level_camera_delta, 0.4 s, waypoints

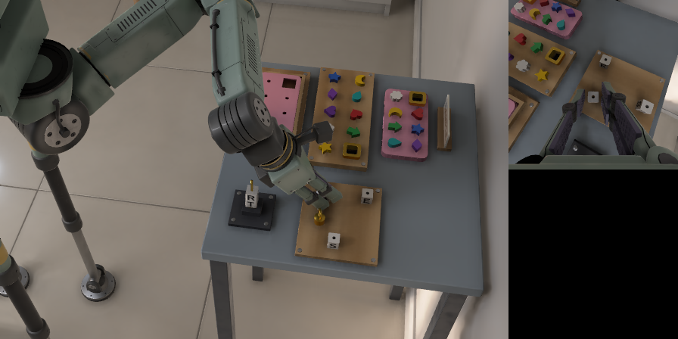R 104 923 682, 52 84 16, 30 0 -96, 28. Camera 1781, -1 79 62, 100 1 0

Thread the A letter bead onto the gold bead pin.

R500500500500500500485
